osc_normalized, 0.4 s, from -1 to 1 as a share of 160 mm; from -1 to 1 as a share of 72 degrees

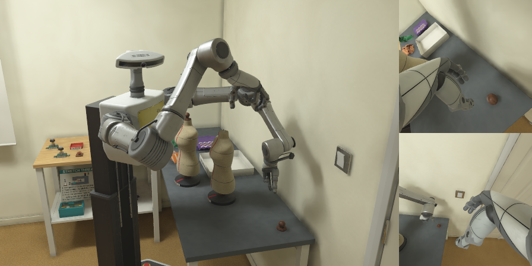R 590 -145 678, -12 36 -92, 95 31 0, 77, tips 11 4 134, 26 97 135, 7 98 135, -11 43 71. L 647 209 186, 21 -23 -95, 39 -87 29, 50, tips 13 -18 134, 25 -84 135, 7 -83 135, -11 -44 71. Base. Camera 893 -1259 985, -37 86 -34, 92 39 0

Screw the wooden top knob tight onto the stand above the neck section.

[0.001, -0.002, 0.000, 0.000, 0.000, 0.000, -0.50, 0.000, 0.000, 0.000, 0.000, 0.000, 0.000, 0.000, 0.000, 0.000, 0.000, 0.000, 0.000, 0.190, -0.228, -0.387, -0.063, 0.038, 0.147, 0.04, 0.000, 0.000, 0.000, 0.000, 0.000, 0.000, 0.000, 0.000, 0.000, 0.000, 0.000, 0.000, 0.000, 0.000, 0.000]
